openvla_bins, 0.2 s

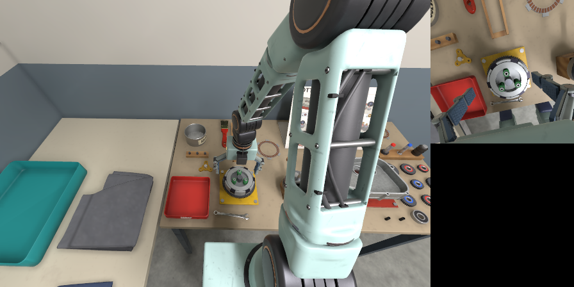R 84 111 738, -1 63 78, 100 2 0, 138. Base. Camera 753, 0 -63 -77

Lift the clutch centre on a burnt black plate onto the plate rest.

136 140 132 128 128 128 255 128 128 128
